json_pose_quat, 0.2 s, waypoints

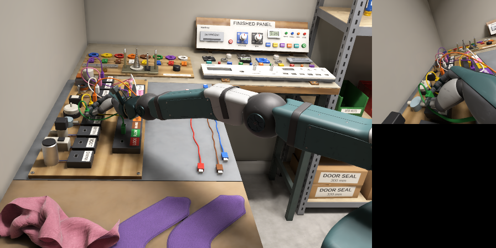R 894 344 65, 44 77 -47, 87 -49 1, 6, tips 15 32 124, 16 61 125, 7 45 64. Base. Camera -105 647 608, 72 -48 -49, -53 -85 6
{"arm": {"position": [0.894, 0.344, 0.065], "rotation": [0.256, -0.737, -0.436, -0.448], "gripper": 0.006, "thumb": [0.015, 0.032, 0.124], "index": [0.016, 0.061, 0.125], "middle": [0.007, 0.045, 0.064]}, "base": [0.000, 0.000, 0.000]}

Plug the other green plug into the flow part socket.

{"arm": {"position": [0.893, 0.342, 0.063], "rotation": [0.251, -0.741, -0.439, -0.441], "gripper": 0.000, "thumb": [0.016, 0.038, 0.123], "index": [0.017, 0.054, 0.123]}, "base": [0.000, 0.000, 0.001]}
